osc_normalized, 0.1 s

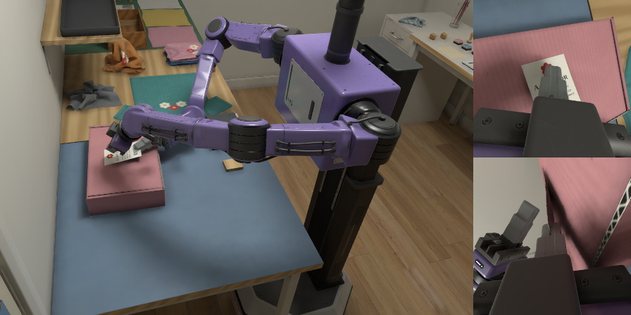R 566 -183 92, 92 36 -18, -20 1 -98, 0. L 648 -167 116, 40 -49 -77, -47 -84 28, 0. Base. Camera 631 825 896, -28 -71 -64, -95 31 7

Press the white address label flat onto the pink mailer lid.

[0.000, 0.000, 0.000, 0.000, 0.000, 0.000, 1.00, 0.020, -0.017, -0.013, 0.000, 0.000, 0.000, 1.00, 0.000, 0.000, 0.000]
